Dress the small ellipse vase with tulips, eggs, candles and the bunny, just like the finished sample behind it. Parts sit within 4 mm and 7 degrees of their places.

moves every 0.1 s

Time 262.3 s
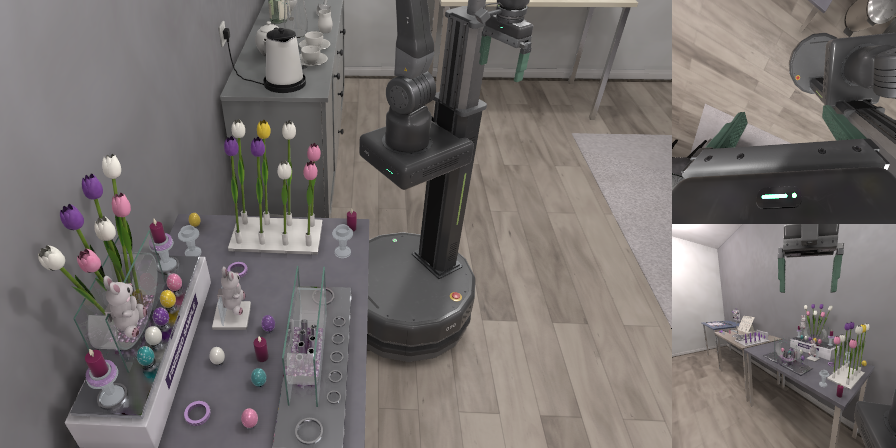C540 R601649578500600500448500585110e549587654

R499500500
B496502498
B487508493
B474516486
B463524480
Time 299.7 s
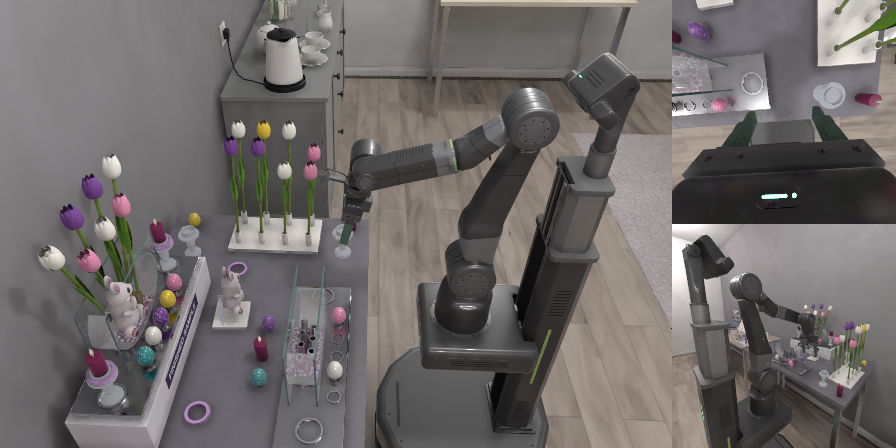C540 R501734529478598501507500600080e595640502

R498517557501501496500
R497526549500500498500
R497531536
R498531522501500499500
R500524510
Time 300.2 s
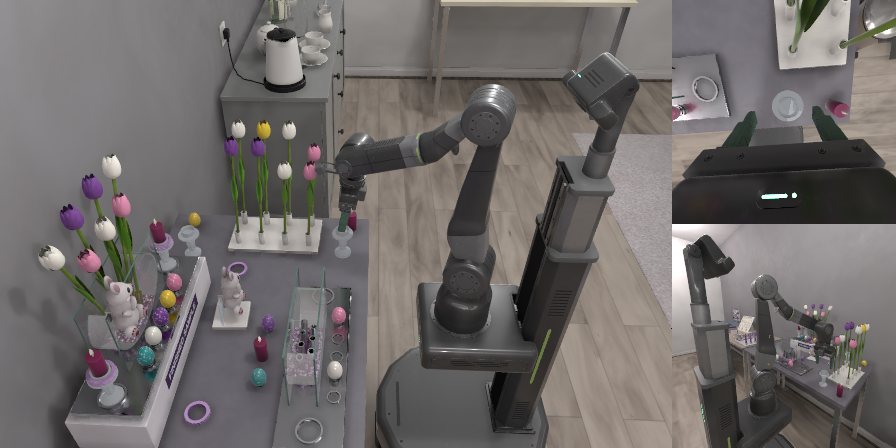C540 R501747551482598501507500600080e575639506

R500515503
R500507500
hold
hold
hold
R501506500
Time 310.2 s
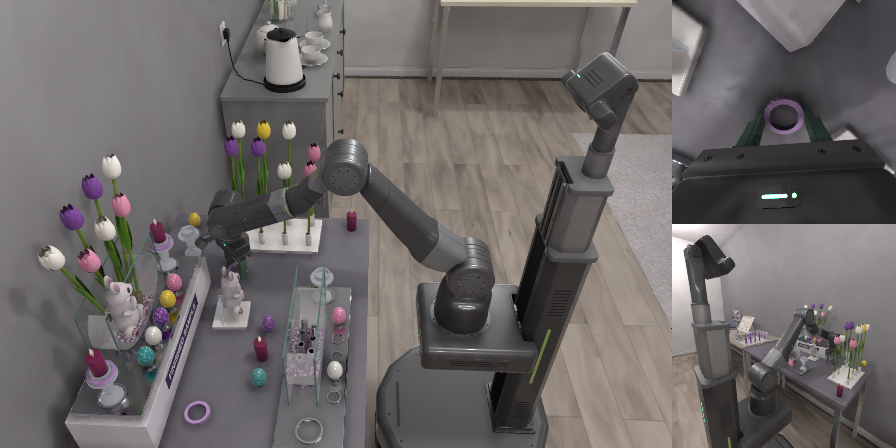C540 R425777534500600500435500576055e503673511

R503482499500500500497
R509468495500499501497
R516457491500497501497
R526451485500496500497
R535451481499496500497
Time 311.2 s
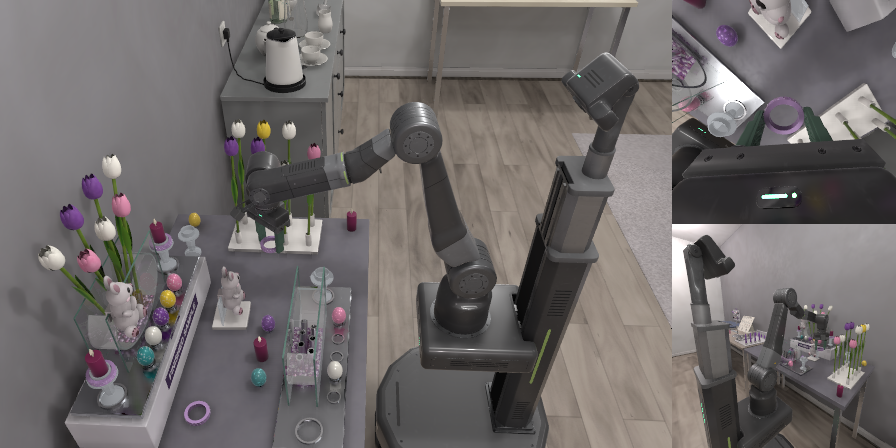C540 R454740519499600500426499567055e542646503

R558487475500493498497
R556502476500494499497
R551515478499495500497
R539524484499496500500
R524526490499496500500
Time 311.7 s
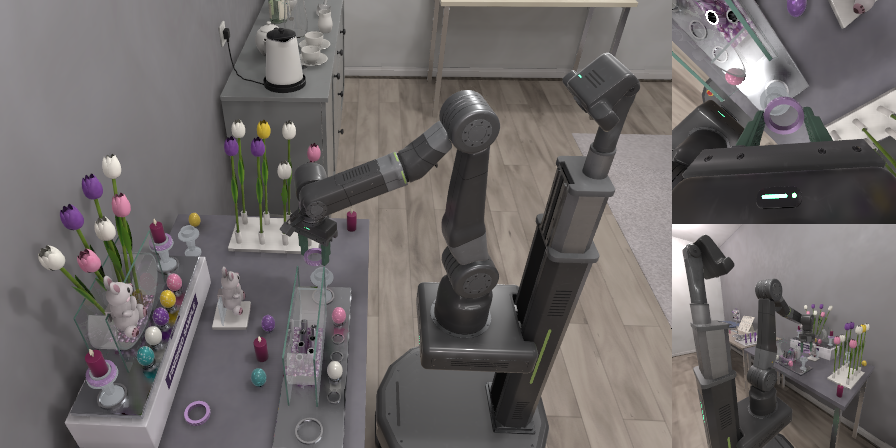C540 R483739507500600501419499558055e566640501

R511522495
R504515498
hold
R500502500
hold
hold
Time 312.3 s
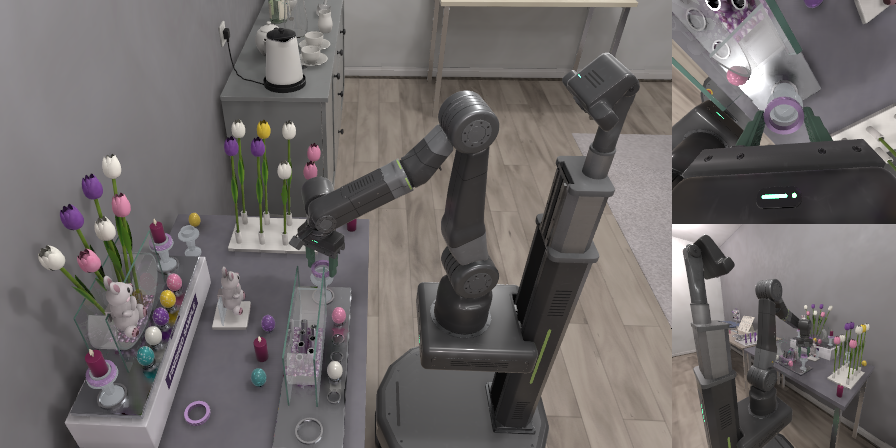C540 R487748505500600500417500556055e565640501

hold
hold
hold
R500500501
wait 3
R500503500
R499506500501500500500
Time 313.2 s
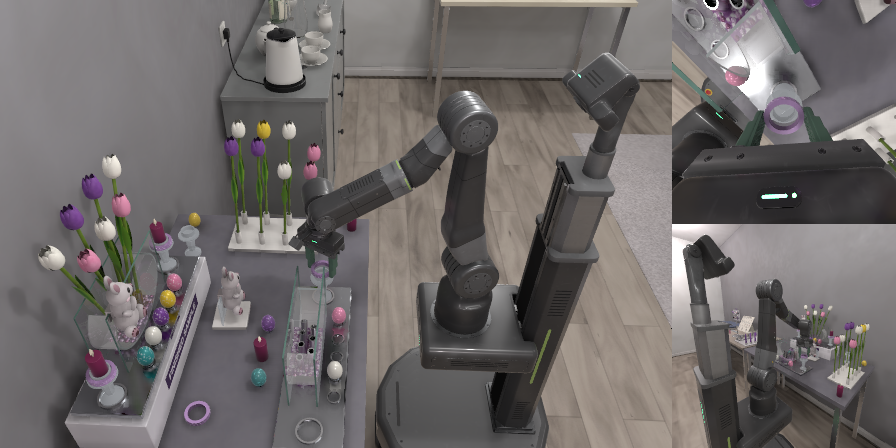C540 R487749505500600500417500556055e565640501

R499508500
R500509500
R501509500
R501508500500500500513
hold
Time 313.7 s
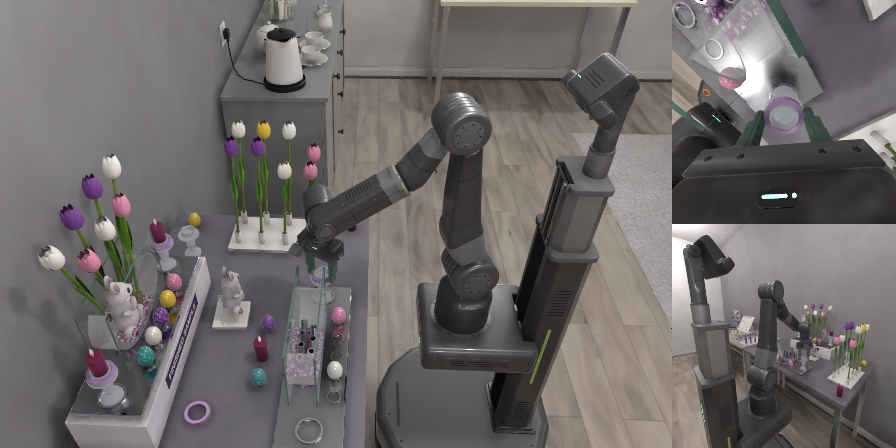C540 R487754505500600501417500556055e561641500

hold
hold
hold
hold
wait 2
R500493500
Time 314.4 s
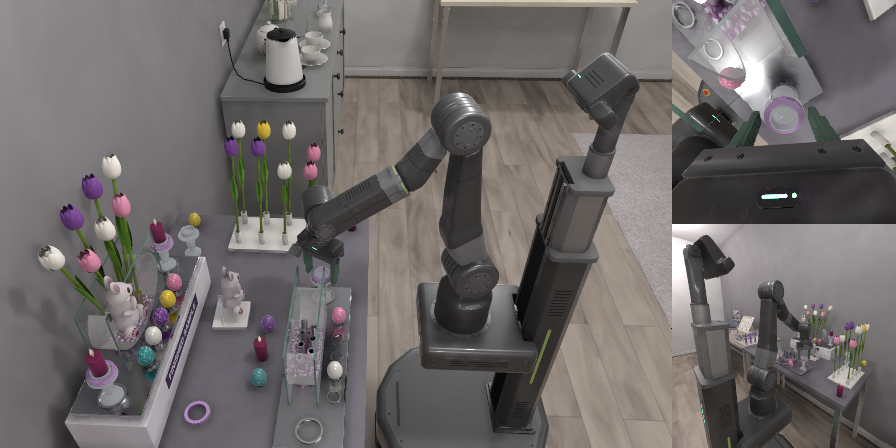C540 R487754505500600501417500556068e561641500

R500485501
R502474503500503501500
R504466508500507502497
R509463522500510502500
R515464536500512503500
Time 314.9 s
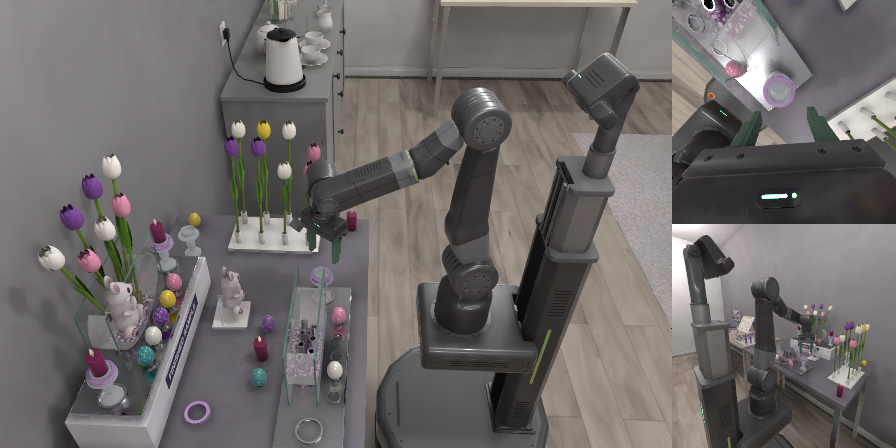C540 R489737511497600501424498565065e572639503

R519471548500514503496
R521480555500515503500
R520490559500515503496
R519498560501515503500
R518505560500516504497
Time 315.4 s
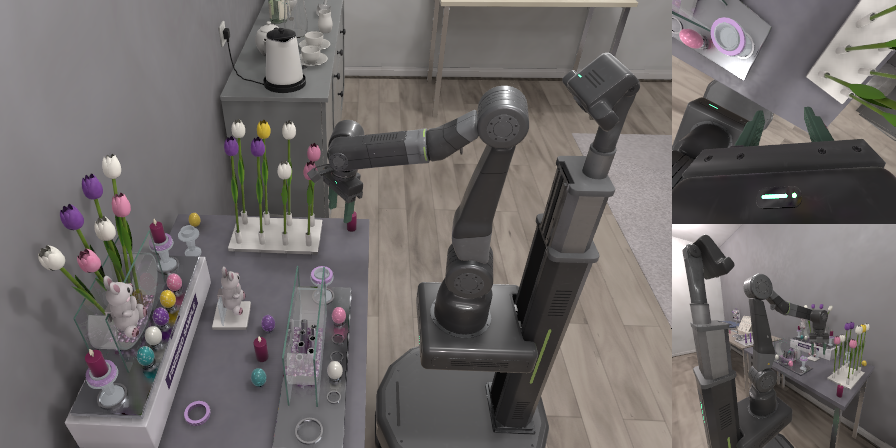C540 R500730542491600502446494584054e583639503

R517511560499517504500
R515518560498516503500
R512525557497515503500
R509532551497513503500
R507536543496512502500
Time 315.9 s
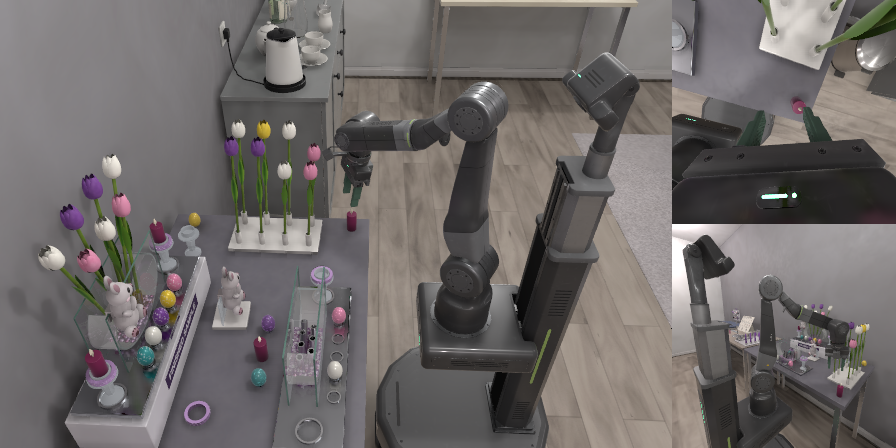C540 R507743572485599499471497596054e572640510

R504537530496510502500
R502533519498507501500
R502524508499504501500
R501515502
R501507499501501500500
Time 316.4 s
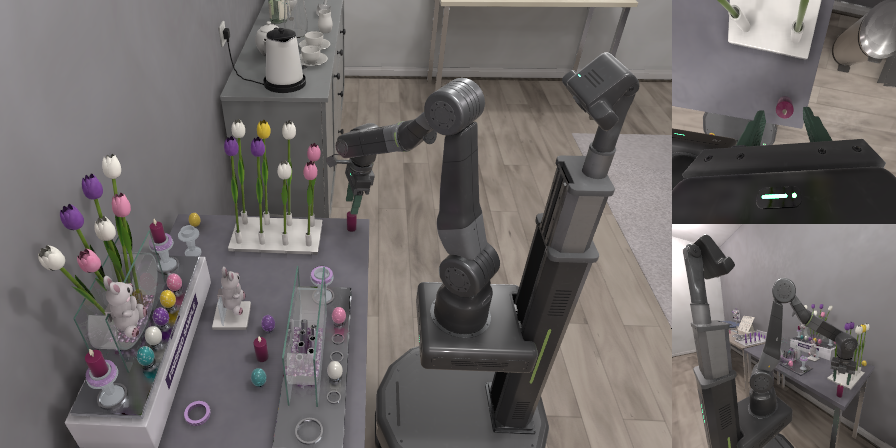C540 R508756579483598496481500598054e562642521

R500502499
hold
hold
R500507499
R500516499499500500500
R499525500
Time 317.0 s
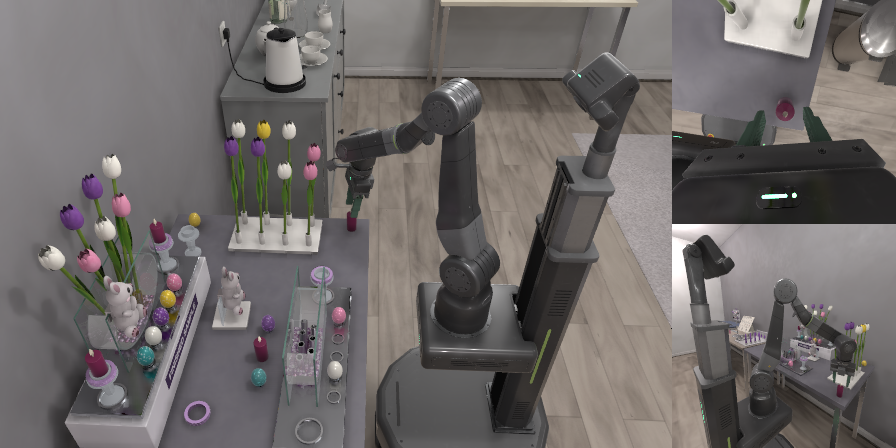C540 R508758579483598497481500598054e560643523

R499528500500500500490
R499523499
R500514499
R501506499
hold
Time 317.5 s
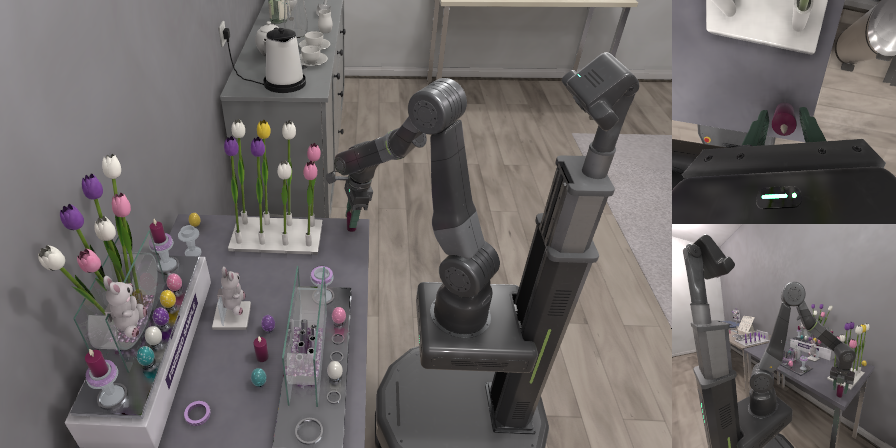C540 R507770579483598496481500598044e554645528

hold
R500499500500500500484
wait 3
R500500499500500500497
hold
hold
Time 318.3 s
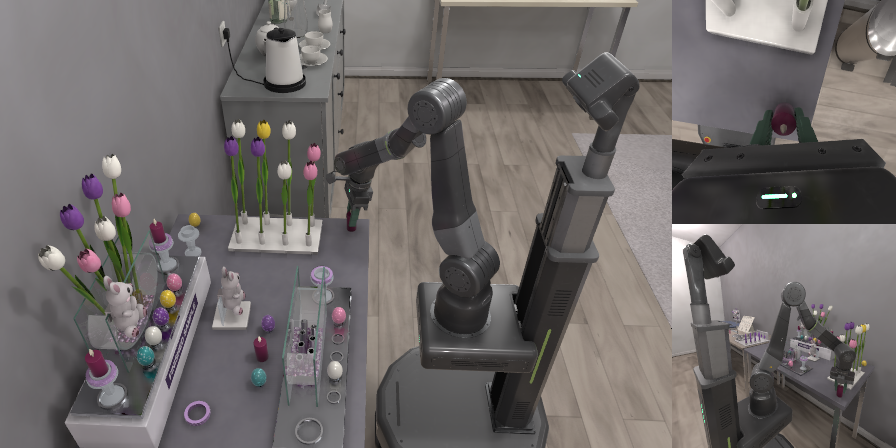C540 R507770579483598496481500598030e554645528

R500492499500500500497
R500483499500500500497
R500469496500500500497
R498456491500500500497
R494450478500500500497
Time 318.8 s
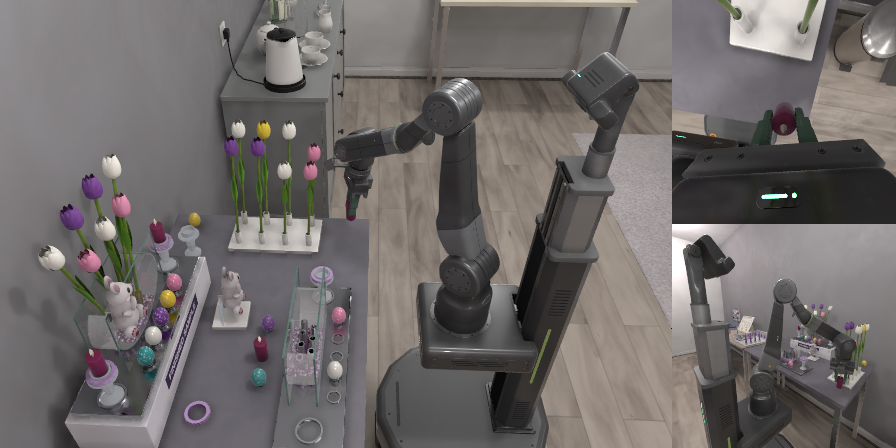C540 R507755576483599496481501598030e561642521

R490451466500500500497
R488455457500500500497
R486460452500500500497
R485466447500500500497
R485471444499500501497
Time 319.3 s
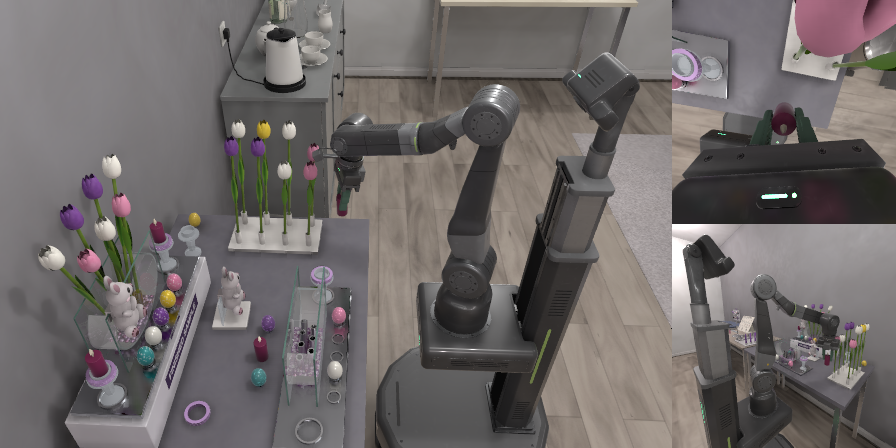C540 R500734554483599497481500598030e578639505

R485476442499500501497
R485481441499500500497
R484489439
R483498439
R483510442
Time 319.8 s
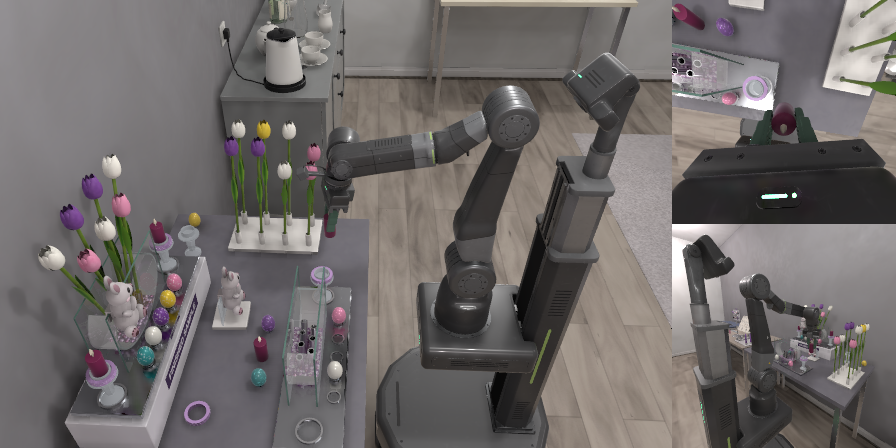C540 R491726519483599497481500598030e587639503

R485521448
R489528462
R493530477
R496524489
R498515497500500500497
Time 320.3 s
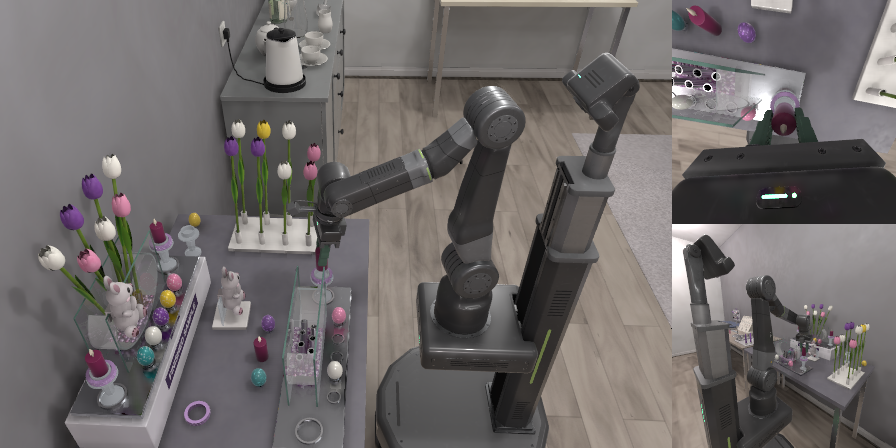C540 R486739504483599496481500598030e579639503

R500507500500500500497
R500502500500500500497
R501500500500500500497
R501500500500500500497
R500500500500500501497
R500499500500500501497
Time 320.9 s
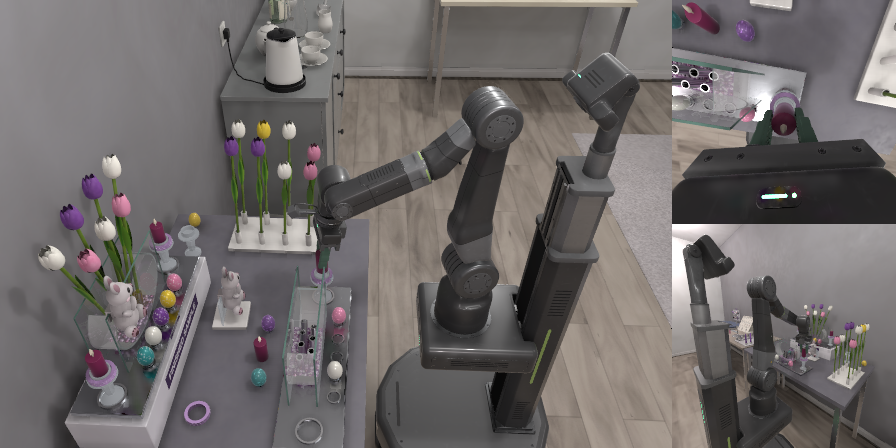C540 R486741504483598497481500598030e578639503

R500499500500500500497
R500500500500500500497
R500500500500500500497
R501500500500500500497
R502502500500500500497
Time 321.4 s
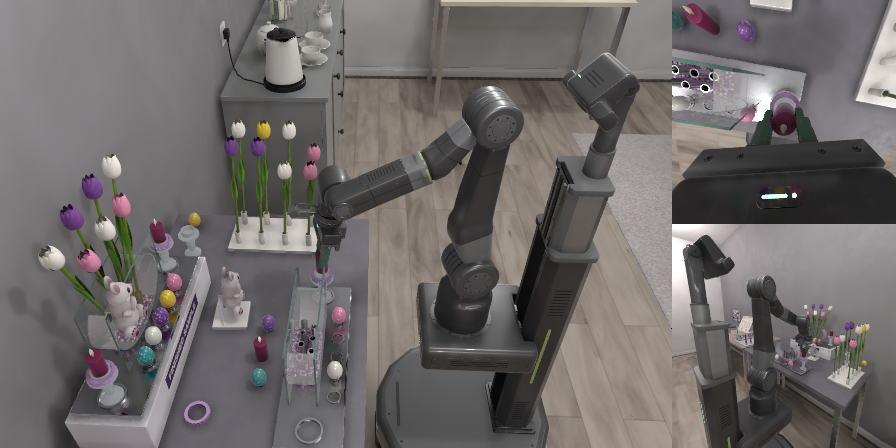C540 R486741504483598497481500598030e578639503

R502505501500500500497
R501508501500500500497
R501510500500500500497
R501509500500500500497
R500507500500500500515
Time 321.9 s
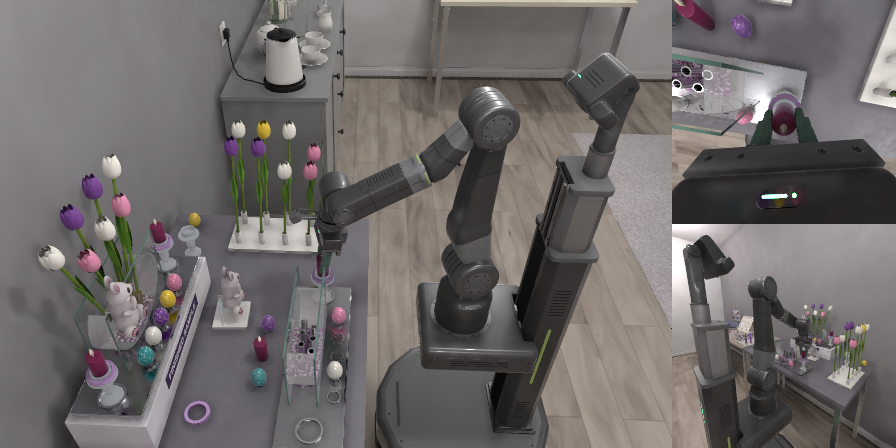C540 R487745505483598497481500598030e576639503

R500504500
hold
R501500500
hold
hold
R500493500
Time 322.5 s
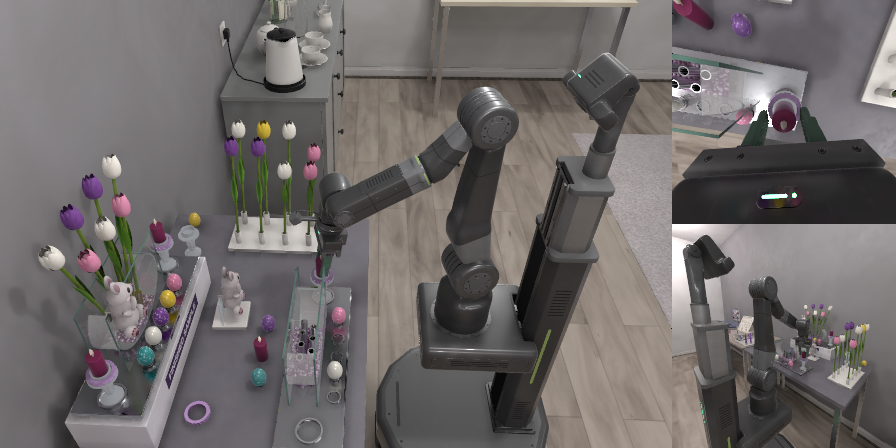C540 R487746505483598497481500598045e575639503

R500485500
R501476500
R499470501
R493466503500503500500
R484464506501506500508
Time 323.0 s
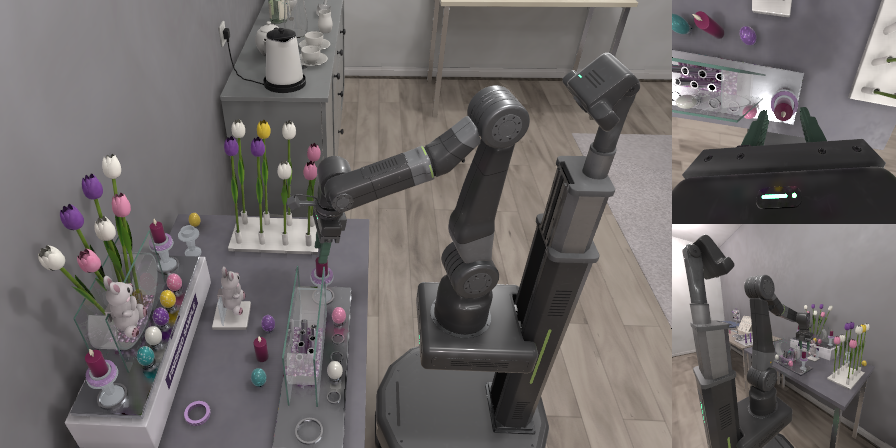C540 R486735505483598497482500598045e581639504

R468464510502508501500
R454468515502509501515
R445477519503510502500
R441484522503512502522
R440491523502513503500
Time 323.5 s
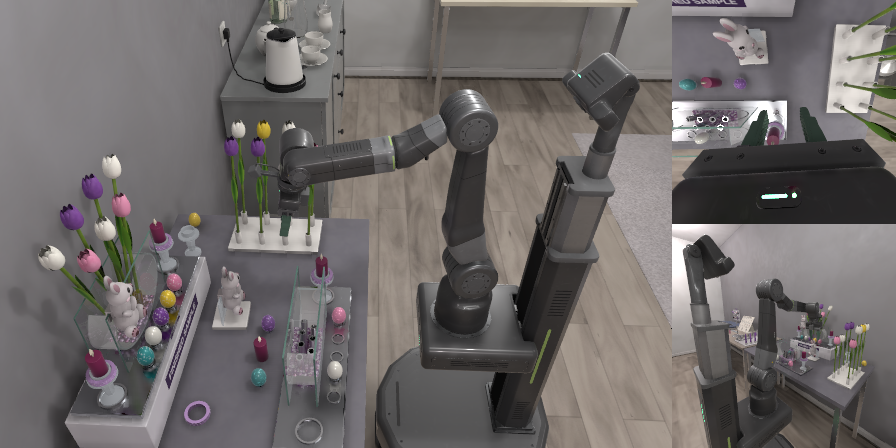C540 R461717514481598505501496600045e562641502

R441498524501514504529
R442504526501515505500
R442508527501516505518
R443512527500515505500
R445515529500514505500
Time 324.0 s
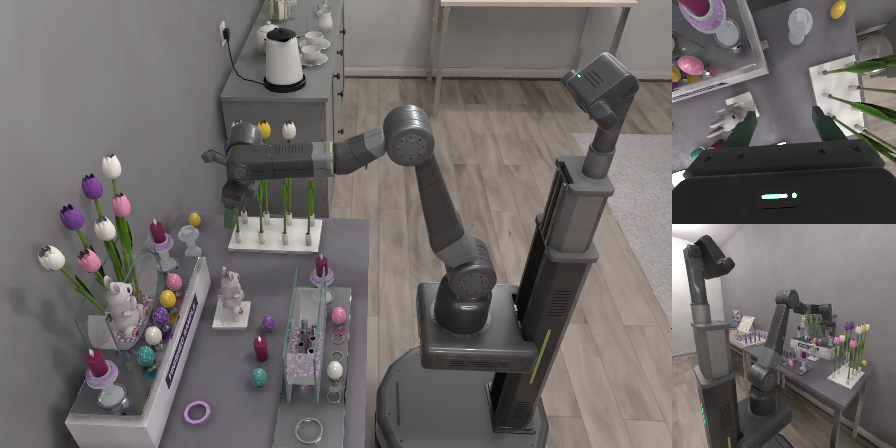C540 R429720528476596512529496596080e533650504

R447518530500512504500
R449521531500510504500
R451525532500509504500
R454527533500508503500
R458531530500507503500
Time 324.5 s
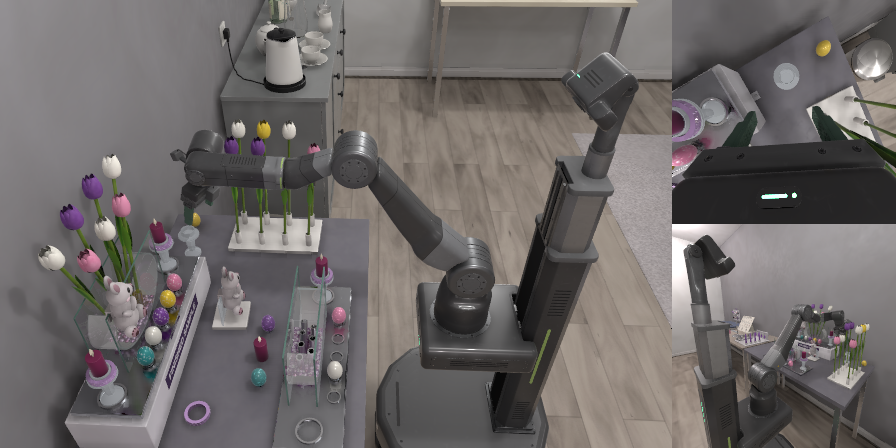C540 R404731544474595516546498589080e506670511

R464534527500506503500
R475534519500506503500
R485531511500505503500
R493521504
R499513501501501501500
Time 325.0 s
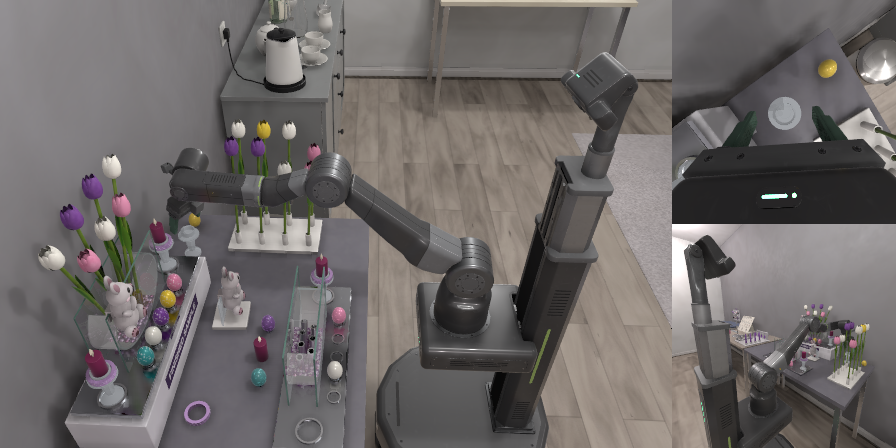C540 R389749555472594518555500583080e493685516

R501506500
R501502499
hold
hold
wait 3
R501498499
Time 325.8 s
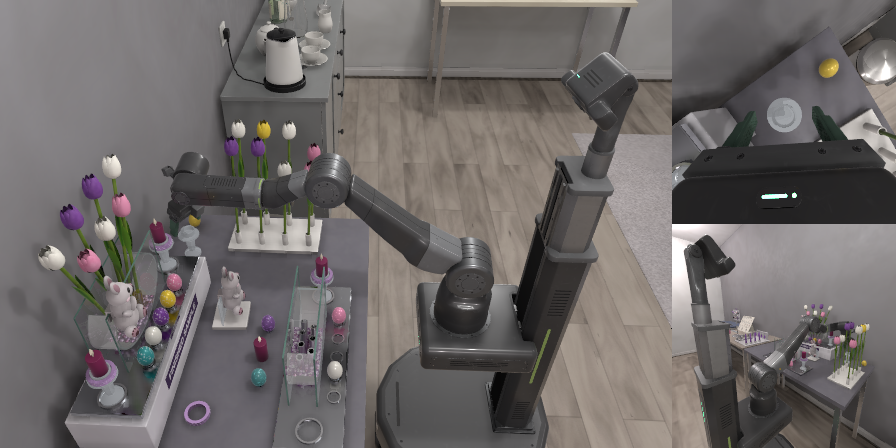C540 R389751555472594519556500583080e493686515

hold
hold
hold
R502505499
R502511499500500500497
R502516499
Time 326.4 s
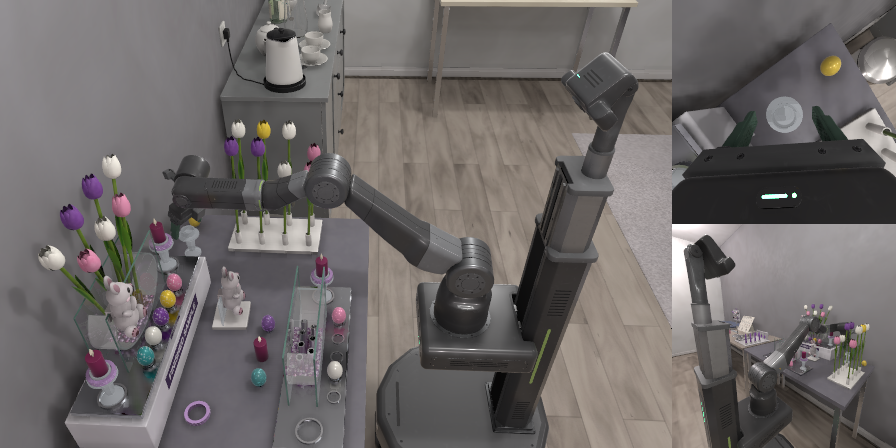C540 R389754554472594519556500583080e493686515

R502519499500501500500
R502515499
R501510499500500500496
hold
hold
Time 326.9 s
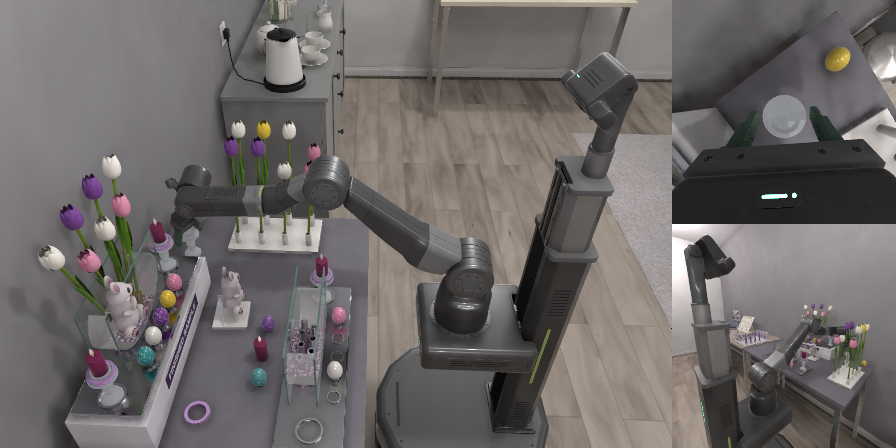C540 R389760554472594519556500583073e492687515

R501499500500500501484
R501499500
R501499500500500500500
hold
R501499500500500500497
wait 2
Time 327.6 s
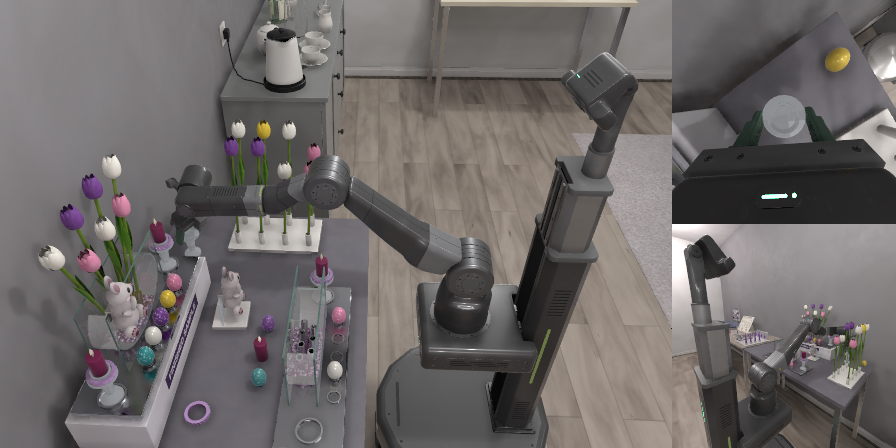C540 R389760554472594519556500583059e492687515

R501492500500500500506
R501482499
R502466497
R504453494
R510446486501500500500
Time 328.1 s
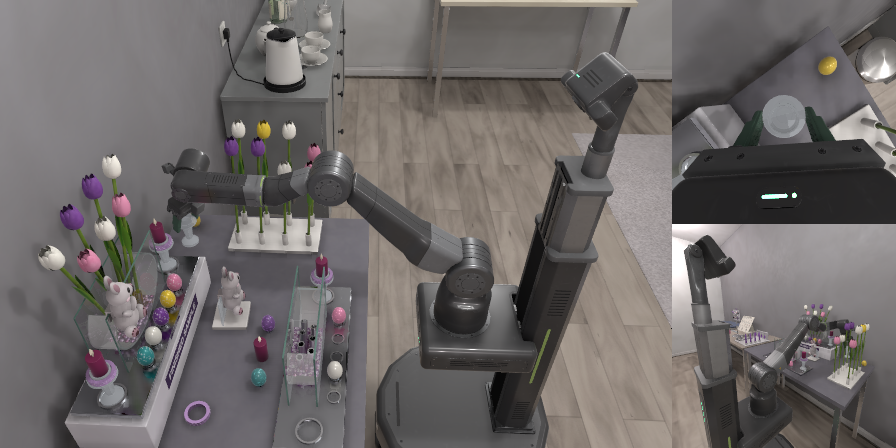C540 R390747553472594519556500583059e495683515

R515445476502500501500
R521450466
R525457459502500501500
R528464455502501501500
R529469452502501501500
